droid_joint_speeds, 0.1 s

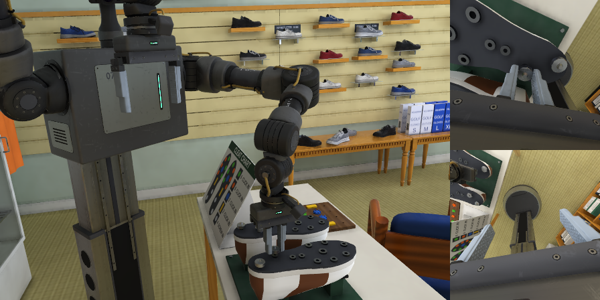R joints 161 14 -129 125 -36 47 -159, 366 -125 1355, 0 0 -100, 0 -100 0, 110. L joints 85 13 -111 94 -69 -6 141, 491 108 963, 0 0 -100, -50 -86 0, 23. Torso joints 893. Base. Camera 908 -529 1442, -64 72 -28, 76 65 -5

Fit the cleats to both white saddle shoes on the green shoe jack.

[0.00, 0.01, -0.01, 0.01, 0.00, 0.00, -0.01, 0.00, -0.02, 0.02, -0.01, 0.01, 0.01, -0.02, -0.01, 1.00, 0.000, 0.000, 0.000, 0.00]
